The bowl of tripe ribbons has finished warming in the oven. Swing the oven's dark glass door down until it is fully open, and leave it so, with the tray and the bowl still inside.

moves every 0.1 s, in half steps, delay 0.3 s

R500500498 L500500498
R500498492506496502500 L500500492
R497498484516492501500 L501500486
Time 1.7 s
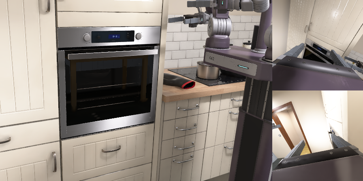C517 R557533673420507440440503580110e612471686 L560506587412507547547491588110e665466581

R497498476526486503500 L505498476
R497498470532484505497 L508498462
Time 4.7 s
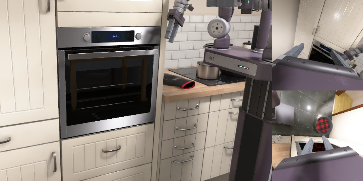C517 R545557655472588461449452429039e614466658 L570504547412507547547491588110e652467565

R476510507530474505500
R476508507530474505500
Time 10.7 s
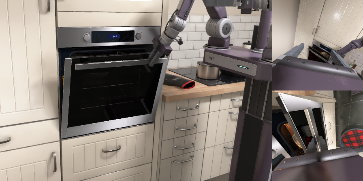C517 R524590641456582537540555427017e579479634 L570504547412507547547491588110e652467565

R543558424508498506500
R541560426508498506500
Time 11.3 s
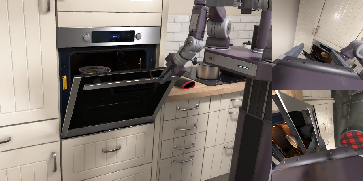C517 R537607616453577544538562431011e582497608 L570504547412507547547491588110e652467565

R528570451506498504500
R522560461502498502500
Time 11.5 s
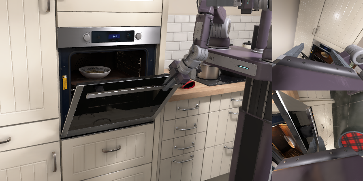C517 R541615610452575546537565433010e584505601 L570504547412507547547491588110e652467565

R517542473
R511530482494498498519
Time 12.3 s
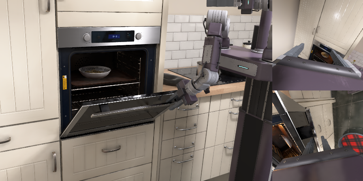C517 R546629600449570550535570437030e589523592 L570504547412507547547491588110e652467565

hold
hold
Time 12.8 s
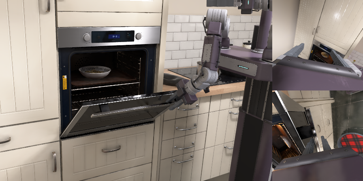C517 R546629600449571549535569436030e589523592 L570504547412507547547491588110e652467565

hold
R513478481
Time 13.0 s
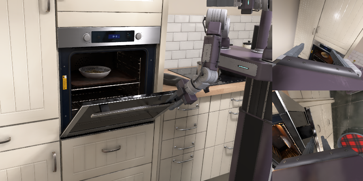C517 R546629600449571549535569436030e589522592 L570504547412507547547491588110e652467565

R526456461498500498495
R532436457496500498500
R527426471494500496470
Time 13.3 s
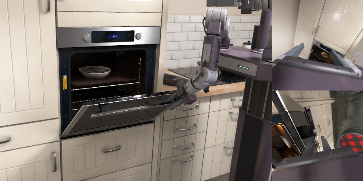C517 R546629600449571549535569436030e589522592 L570504547412507547547491588110e652467565

R508422500490500494500
R487424529484500493500
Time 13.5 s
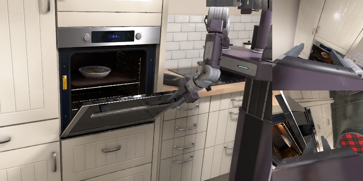C517 R549623595450572548536568436025e593517593 L570504547412507547547491588110e652467565

R472440553482502491500
R465462565480502489500
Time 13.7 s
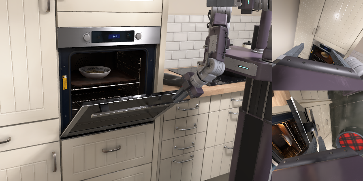C517 R551617592450573547537566435000e594513594 L570504547412507547547491588110e652467565

R465496565482500491500
R470524557486500493500
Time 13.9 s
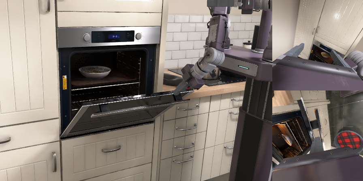C517 R550609594452577542538561431000e593503599 L571504547412507547547491588110e652467565

R483540537490500494500
R495544514494500496500
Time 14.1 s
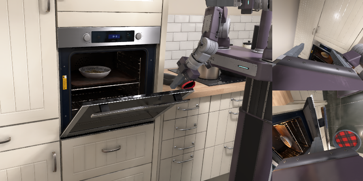C517 R546604603457583534541552425000e587492609 L570504547412507547547491588110e652467565

R506542494
R511538482498500500500
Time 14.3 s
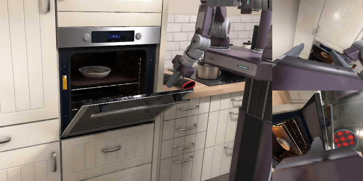C517 R543608608459586530542548423000e584492611 L570504547412507547547491588110e652467565

R519542471
R521550467496498500500
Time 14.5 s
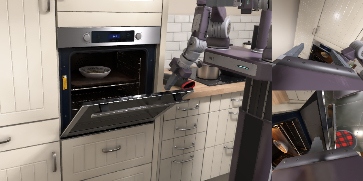C517 R542613609460587529543546422000e582495609 L570504547412507547547491588110e652467565

R524566459
R526580455494500498500
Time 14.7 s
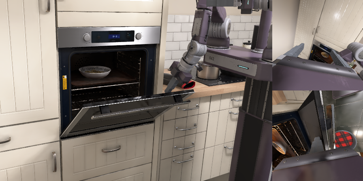C517 R543616607460587529543546422000e582497607 L570504547412507547547491588110e652467565

R528590453492500496500
R526594455490498496500
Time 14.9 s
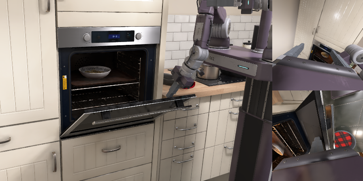C517 R546622602459587527543545422000e584505601 L570504547412507547547491588110e652467565

R524598459490498496500
R523600463490500496500
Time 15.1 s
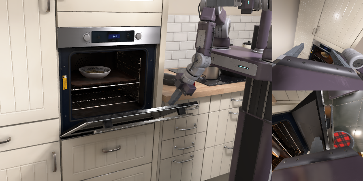C517 R549631598460588526543543421000e584513597 L570504547412507547547491588110e652467565

R519598467492500496500
R515594473494498498500
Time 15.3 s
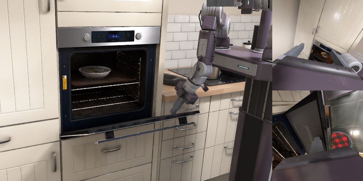C517 R551642593460589523544541420000e585523594 L570504547412507547547491588110e652467565

R511582480494498498500
R507566486
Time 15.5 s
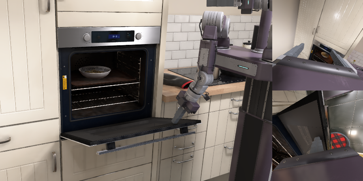C517 R553652589461590521544538419000e586533592 L570504547412507547547491588110e652467565

R506552492
R504542496
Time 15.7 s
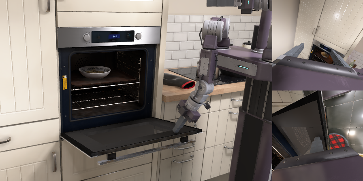C517 R554660587461590520545537419000e587538591 L570504547412507547547491588110e652467565

R502534498
R502526500
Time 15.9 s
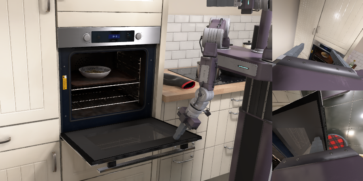C517 R555667586462591518545536418000e588545591 L570504547412507547547491588110e652467565

R502514502
hold
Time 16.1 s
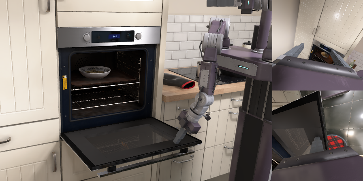C517 R556672585462591518545535418000e588550592 L570504547412507547547491588110e652467565

hold
hold
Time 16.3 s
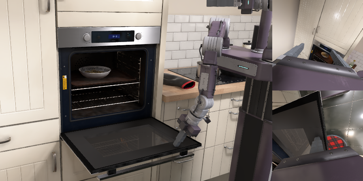C517 R556676585462591518545535418000e589554593 L570504547412507547547491588110e652467565

hold
R500504502
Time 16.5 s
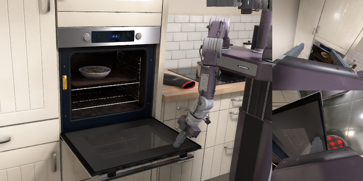C517 R556676585462591518545535418000e589554593 L570504547412507547547491588110e652467565

R500508502
R500510502
R500510502
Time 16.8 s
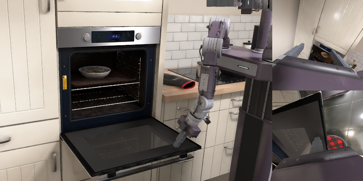C517 R556676585462591518545535418000e589554593 L570504547412507547547491588110e652467565

R500512502
R500512502
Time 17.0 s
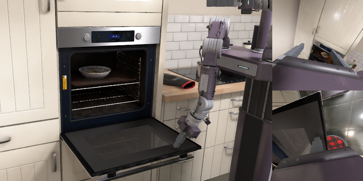C517 R556677585462591518545535418000e589556593 L570504547412507547547491588110e652467565

R500498502
hold
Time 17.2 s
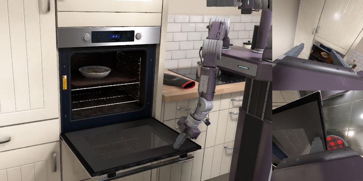C517 R556678585462591518545535418000e589557593 L570504547412507547547491588110e652467565

hold
hold
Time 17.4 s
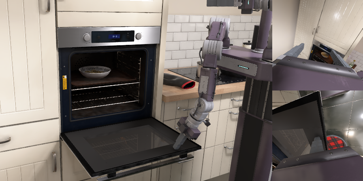C517 R556678585462591518545536418000e589557593 L571504547412507547547491588110e652467565

hold
hold
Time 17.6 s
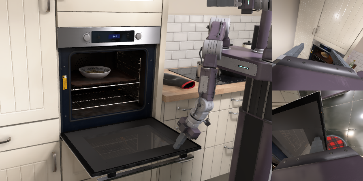C517 R556678585462591518545535418000e589557593 L570504547412507547547491588110e652467565

R504472496
R506442490498500500540
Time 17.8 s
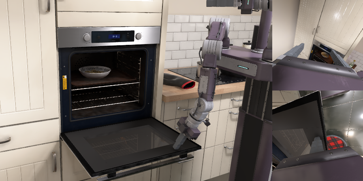C517 R556678585462591518545535418000e589557593 L570504547412507547547491588110e652467565

R509416484500500500540
R511404484500500500540
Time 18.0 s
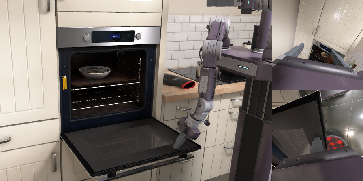C517 R556678585462591518545535418000e589557593 L570504547412507547547491588110e652467565

R511400484500502500540
R511404486502502500540
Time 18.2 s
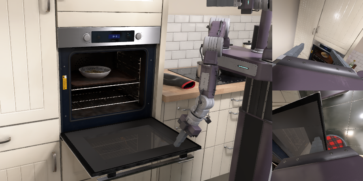C517 R556673583462591517546535418000e589551592 L570504547412507547547491588110e652467565

R510424490502500500540
R506448494502500500530
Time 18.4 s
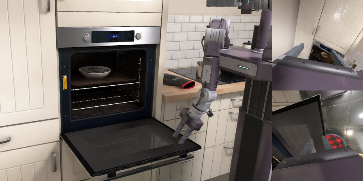C517 R558660581462591517546534418054e591536590 L570504547412507547547491588110e652467565

R504474498
hold
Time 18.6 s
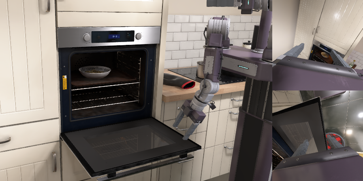C517 R559651579462591517545535418094e592528590 L570504547412507547547491588110e652467565

R500498502
hold
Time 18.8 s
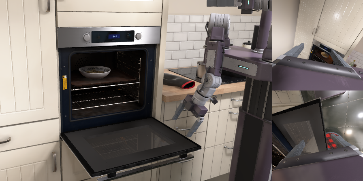C517 R559646578462591518545535418110e592526591 L570504547412507547547491588110e652467565

hold
hold
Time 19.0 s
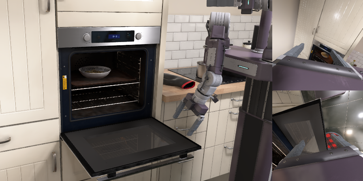C517 R559646578462591518545535418110e592526590 L570504547412507547547491588110e652467565

hold
hold
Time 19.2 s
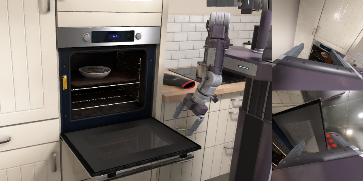C517 R559646578462591518545535418110e592526591 L570504547412507547547491588110e652467565

hold
hold
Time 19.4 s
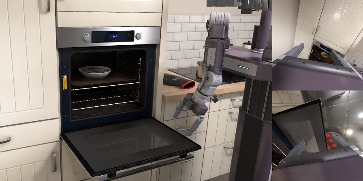C517 R559646578462591518545535418110e592526591 L570504547412507547547491588110e652467565

hold
hold
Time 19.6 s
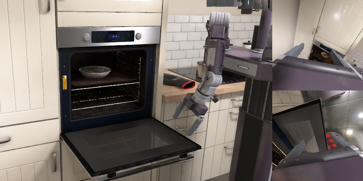C517 R559646578462591518545535418110e592526591 L570504547412507547547491588110e652467565

hold
hold
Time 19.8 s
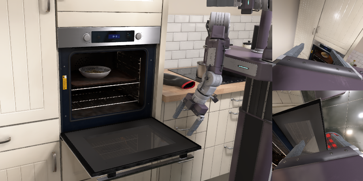C517 R559646578462591518545535418110e592526591 L570504547412507547547491588110e652467565

done
